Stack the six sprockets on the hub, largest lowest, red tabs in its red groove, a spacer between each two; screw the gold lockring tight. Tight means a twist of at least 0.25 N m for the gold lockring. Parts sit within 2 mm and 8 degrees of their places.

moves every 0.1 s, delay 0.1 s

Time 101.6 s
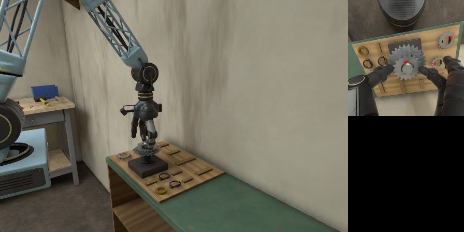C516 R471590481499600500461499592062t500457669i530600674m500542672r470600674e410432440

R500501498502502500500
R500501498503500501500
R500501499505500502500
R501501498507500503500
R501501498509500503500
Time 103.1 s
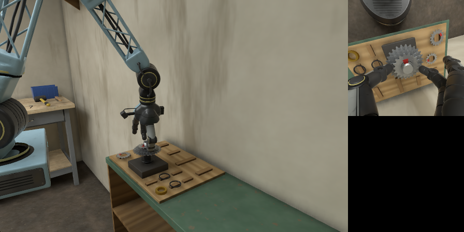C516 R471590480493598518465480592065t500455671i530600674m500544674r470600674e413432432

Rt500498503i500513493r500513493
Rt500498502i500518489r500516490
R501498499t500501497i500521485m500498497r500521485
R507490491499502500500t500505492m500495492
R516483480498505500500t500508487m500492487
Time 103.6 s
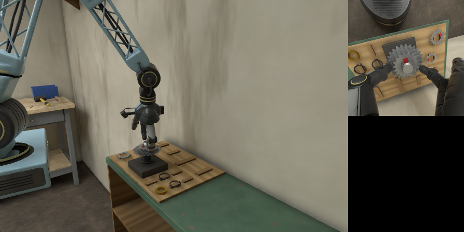C516 R471589479493598518466480592067t500454673i530620661m500544675r470620661e413431431

R525489468496510500500t500510487m500491487
R533501459494514501500t500508496i500499500m500495500r500499500
R536514456493516500500t500496504i500500499m500501499r500500499
R534523457492517500500t500497501i500501499m500498497r500501499e529512508
R530533462492518499500t500498497m500498495
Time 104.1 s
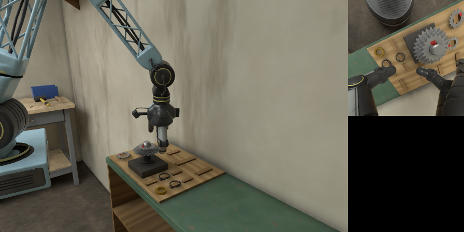C516 R488589460496599511488489599049t500463663i530623658m500535665r470623658e416432429

R527540468493517498500t500503495m500498497
R518543476494514498500t500505498i500496503m500494498r500496503
R511541485495510498500t500500499i500499500m500500499r500499500
R506534493496506498500t500500501m500499499
R502524497498503498500t500500499m500503500
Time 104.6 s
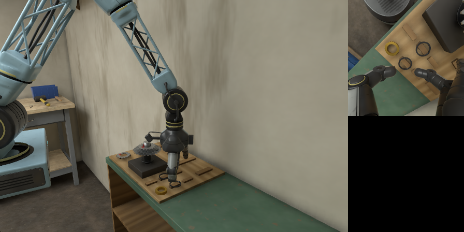C516 R499610447499600501513499599043t500465659i530623658m500531660r470623658e436443436

R500512500i500501500r500501500
R499504500r500500501
Rr500500501
hold
hold
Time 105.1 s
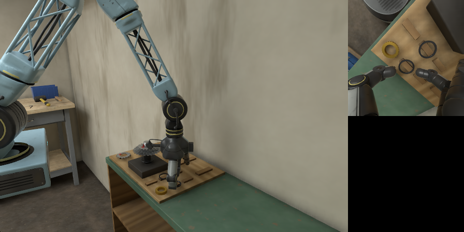C516 R499614446500600500515500599045t500465658i530625657m500533660r470625657e440446438

R500503501499501500500
R500505502i500500499r500501499
R500507502
R500507500i500501499
R500506500
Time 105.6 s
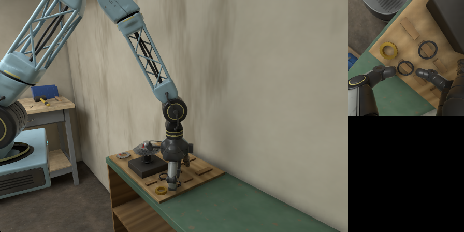C516 R499617447500600499516500599045t500465658i530624657m500533660r470623658e441447439

R500504500
Rr500502498
hold
Rt500503500m500499501
Rt500507500m500495501r500502498
Rm500492500
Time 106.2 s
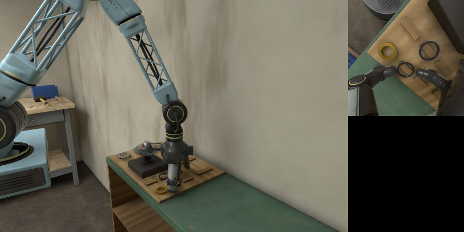C516 R499618447500600499516500599044t500466658i530625657m500533660r470623659e443448439

Rm500495500
Rt500500499i500499501m500498499r500502498
Rt500502498i500495504m500496497r500499500
Ri500493506m500495497r500496503
Rt500503499i500493506m500495498r500495504
Ri500492506r500496503
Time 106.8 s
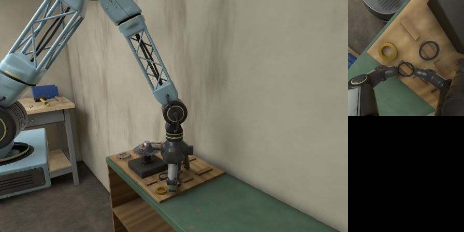C516 R499618447500600499516500599036t500469657i530621660m500529659r470618663e443448439

Ri500492506
Ri500492506r500499500
R500500500i500492505
R500499500
R500497499
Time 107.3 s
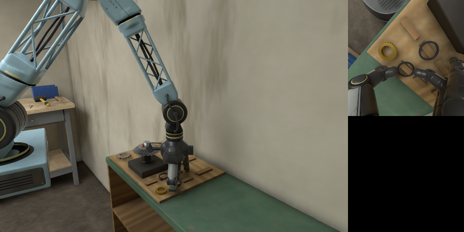C516 R499618447501600500516500599035t500470658i530611668m500528659r470610668e442448439

R500495499t500503499i500494503r500503498
R500491500
R500489501
R500492500
hold
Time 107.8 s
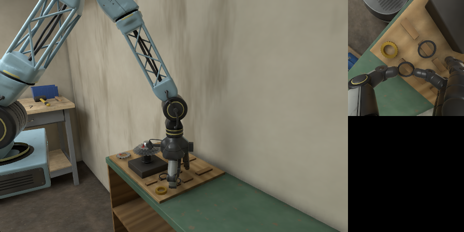C516 R499614447500600500516500599035t500470658i530603672m500528659r470610669e440446439

R500500500
hold
R499497500
R499483502
R496467505500500499500
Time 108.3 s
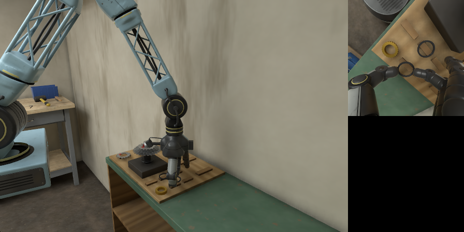C516 R499612447500600499516500599035t500470658i530603672m500528659r470610669e439446439

R488456513499500497500
R481454522499500495500
R474459532499500495500
R469468538498500495500
R466478542498500495500e459486502
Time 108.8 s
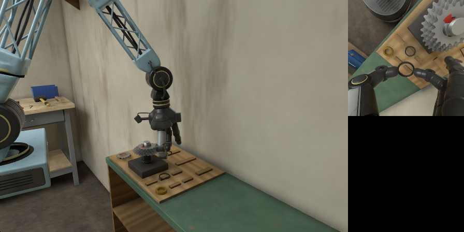C516 R490590458508600499516500599035t500470658i530603672m500528659r470610669e416433438

R464486544498499495500e469490496
R466494540499499496500e478494500
R471500536500500497500e486497507
R479506527500500498500
R487510516
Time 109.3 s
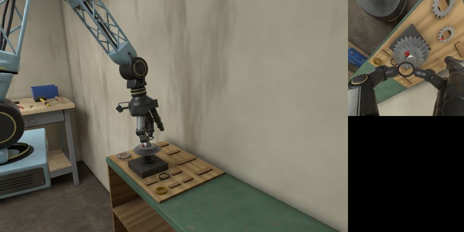C516 R472585479517598496516501599035t500470658i530603672m500528659r470610669e399428439

R494507507
hold
hold
hold
R502505499
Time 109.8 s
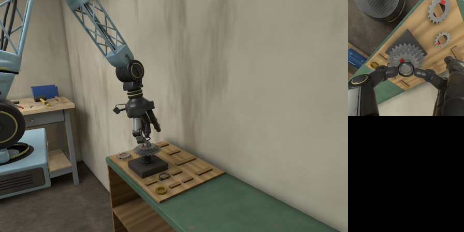C516 R469588482517598496515501599035t500470658i530603672m500528659r470610669e400429442

R503510499
R502510499
R501506500500500499500
R500503500
R500503500500500499500
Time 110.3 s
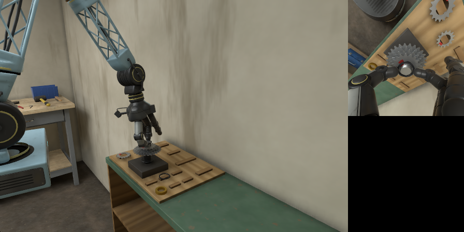C516 R470591481518598497515501599035t500470658i530603672m500528659r470610669e402430444

hold
R502501499
hold
R502501499500500501500
R502501499501500503500
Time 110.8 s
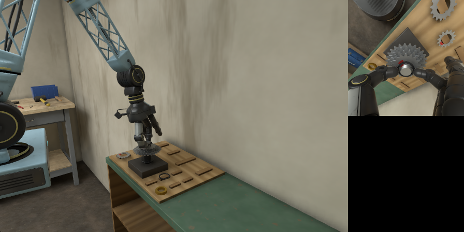C516 R471592481518598496515501599034t500470658i530603672m500528659r470610669e403430445

R502502500501500505500t500503498i500499501m500497500
R502503499501500507500
R502503500502500509500
R501503500502500509500
R501503500502500509500
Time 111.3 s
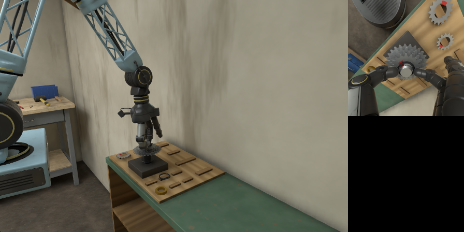C516 R471593481506600498515501599034t500471657i530602673m500528660r470610669e409432443

hold
R500501500t500502499r500501499
Rt500501500m500499500r500501500
R500501500500500501500t500499500m500501500
Rr500501499
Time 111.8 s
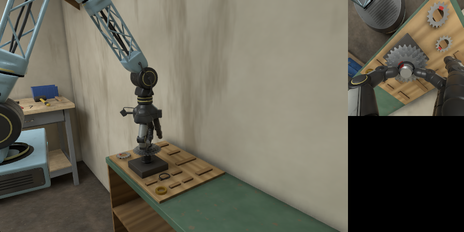C516 R471594481500600499515501599034t500471657i530602673m500528660r470609669e413433442

R500500500t500499500m500502501
Rt500498500m500502501r500498502
Rt500496500m500504501
Rt500497500m500505501r500499501
Rm500505501r500501499
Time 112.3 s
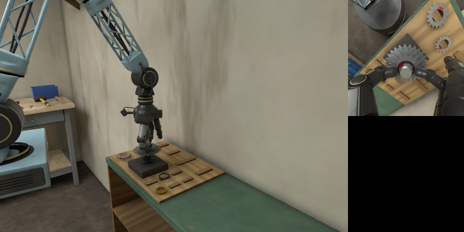C516 R471594481499600499515501599039t500468657i530602673m500530660r470609670e413433442

hold
Rm500504501
hold
R500500500
hold
Rm500501501
hold
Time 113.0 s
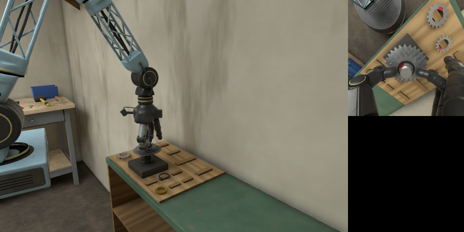C516 R471594481499600499515501599045t500467657i530602673m500534660r470605672e413433442

hold
R490491510499497499500t500496503i500508495m500505503r500511493
R478483520498492498500t500492509i500515490m500508509r500509494
R465489531496487497500t500491510i500516489m500508509r500515489
R459503538495483496500i500513491m500503506r500510492
